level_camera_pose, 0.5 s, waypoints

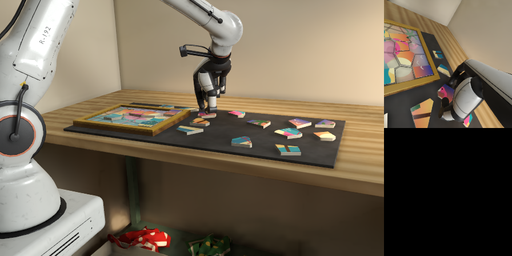R 34 286 1108, 0 100 0, -24 0 97, 30, tips 23 31 157, 23 102 159, 9 62 106, -14 58 93, -30 56 85. Camera 309, -1 29 96, 100 3 0
R509572527500600500476500597030t500500500i500500500m500500500r500500500l500500500

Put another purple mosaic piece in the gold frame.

R509575527500600500476500597029t500501499i500499499r500500499
